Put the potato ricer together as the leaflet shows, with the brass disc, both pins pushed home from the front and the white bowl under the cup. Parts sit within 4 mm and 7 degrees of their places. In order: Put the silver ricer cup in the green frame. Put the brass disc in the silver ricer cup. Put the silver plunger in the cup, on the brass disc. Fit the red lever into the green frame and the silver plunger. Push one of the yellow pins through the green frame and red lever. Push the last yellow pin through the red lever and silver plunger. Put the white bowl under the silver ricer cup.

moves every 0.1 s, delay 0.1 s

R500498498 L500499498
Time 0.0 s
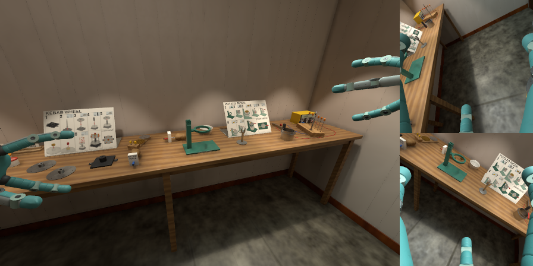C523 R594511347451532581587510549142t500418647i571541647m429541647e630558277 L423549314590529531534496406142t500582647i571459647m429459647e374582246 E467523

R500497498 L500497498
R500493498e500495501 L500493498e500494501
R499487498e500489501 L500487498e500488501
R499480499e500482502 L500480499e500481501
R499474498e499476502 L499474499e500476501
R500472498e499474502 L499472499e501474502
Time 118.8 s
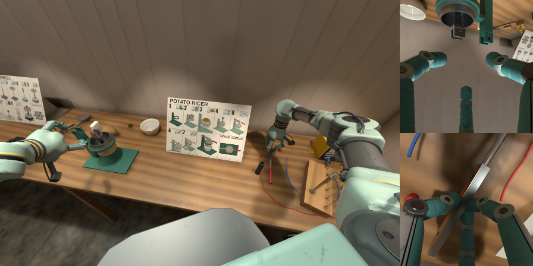C546 R592657376496599484402500521005t500484646i503505645m493505644e601573320 L386594335475558577428542445058t500537647i532482647m468481647e355560235 E483545

R501462496
R501455493
R502447491
R502444489
R502450490
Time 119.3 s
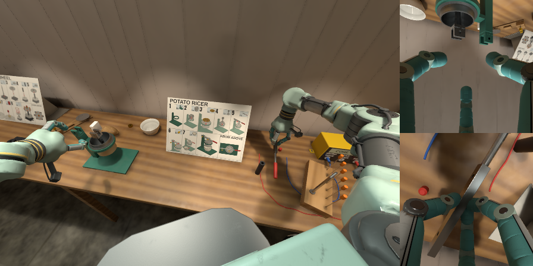C546 R593639374496599484402500521005t500484646i503505645m493505644e609563316 L386594335475558577428542445058t500537647i532482647m468481647e355560235 E483545

R501462491
R501477494
hold
hold
hold
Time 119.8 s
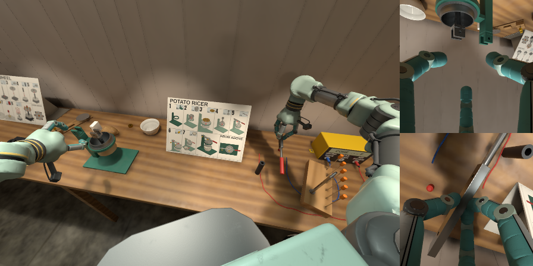C546 R593630372496599484402500521005t500484646i503505645m493505644e612559314 L386594335475558577428542445058t500537647i532482647m468481647e355560235 E483545

hold
hold
hold
R499497498
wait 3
B500502499
B500507496
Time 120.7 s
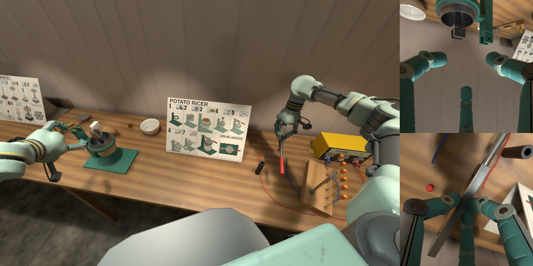C546 R593630372496599484402500521005t500484646i503505645m493505644e612559314 L386594335475558577428542445058t500537647i532482647m468481647e355560235 E483545

B501514492
B502521488
B503527484
B503532481
R498497498 B503538478
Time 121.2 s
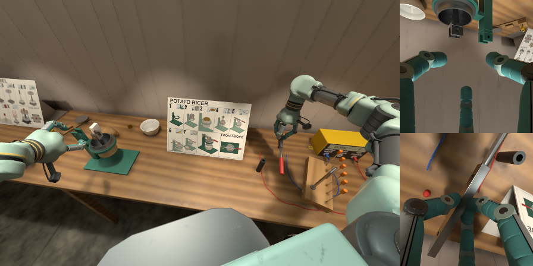C546 R592630372496599484402499521005t500484646i503505645m493505644e610559312 L385594335474558577428542445058t500537647i532482647m468481647e353560235 E483545

B504543476
B504547472
B505551470
B505556467
B506560465
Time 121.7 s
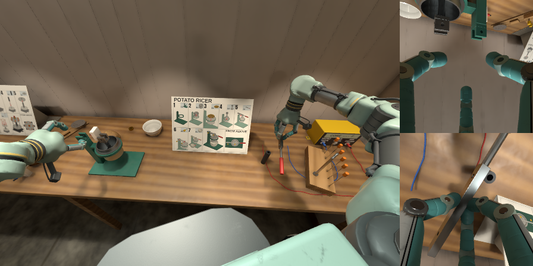C546 R593630372496599484402499521005t500484646i503505645m493505644e612559314 L385594335475558577428542445058t500537647i532482647m468481647e355560235 E483545

B507564463
B507567461
B507569460
B508570459
B508572458
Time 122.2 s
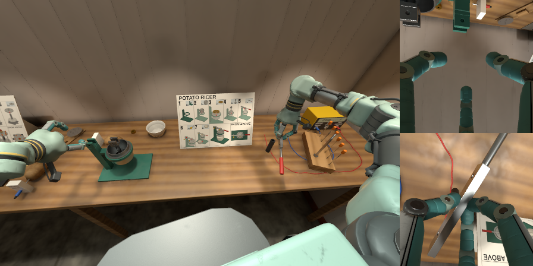C546 R593629372496599484402500521005t500484646i503505645m493505644e610559311 L385594335475558577428542445058t500537647i532482647m468481647e352560237 E483545

B508573457
B508574457
B508574457
B508574457
B508572457
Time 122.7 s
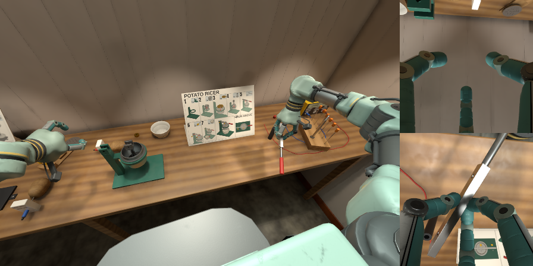C546 R593630372496599484402499521005t500484646i503505645m493505644e612559314 L385594335475558577428542445058t500537647i532482647m468481647e355560235 E483545

B508571458
B507569460
B507566462
B507563463
B506560464
